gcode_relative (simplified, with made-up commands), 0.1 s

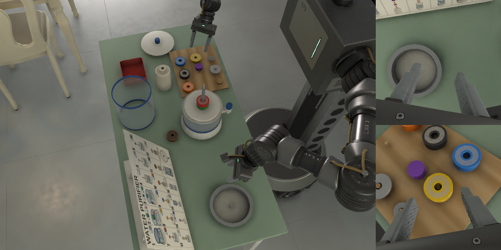R 414 -361 783, 39 50 -77, 79 -61 0, 64. L 497 348 942, 32 -13 -94, -38 -92 0, 50. Camera 750 748 2077, -12 -47 -87, -97 25 0

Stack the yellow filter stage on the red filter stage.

T1 G91 G1 X4.7 Y6.8 Z-5.3
